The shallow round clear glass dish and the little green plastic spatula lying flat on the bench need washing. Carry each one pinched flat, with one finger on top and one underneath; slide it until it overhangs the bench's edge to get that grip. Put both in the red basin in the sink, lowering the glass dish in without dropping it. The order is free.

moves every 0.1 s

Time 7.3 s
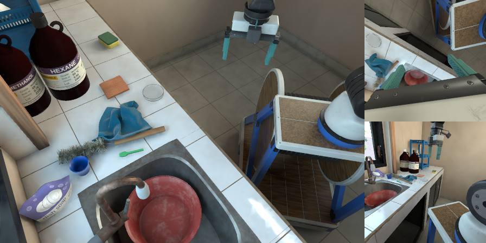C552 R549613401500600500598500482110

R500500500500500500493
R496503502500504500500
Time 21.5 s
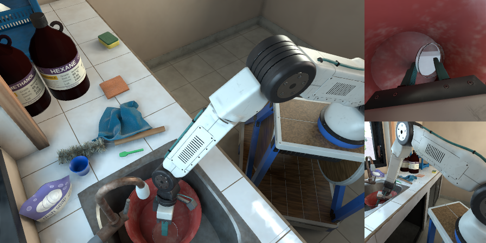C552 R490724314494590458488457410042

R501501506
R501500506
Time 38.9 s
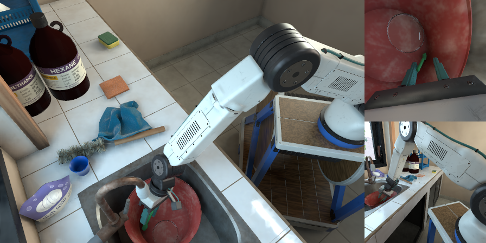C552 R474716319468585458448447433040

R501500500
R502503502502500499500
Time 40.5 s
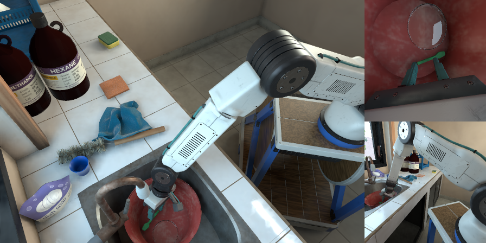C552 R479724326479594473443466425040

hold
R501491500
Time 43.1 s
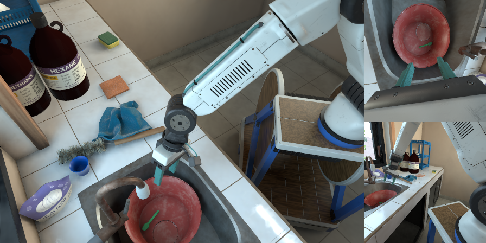C552 R490670336479594473443466425059

hold
hold
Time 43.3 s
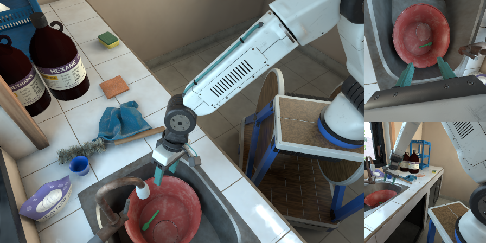C552 R490670336479594473443466425059

hold
hold
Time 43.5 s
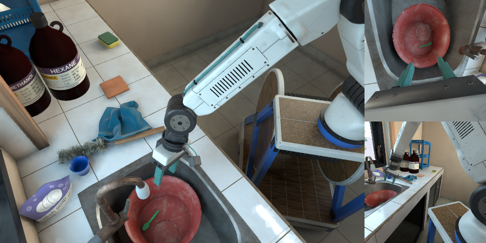C552 R490670336479594473443466425059

done
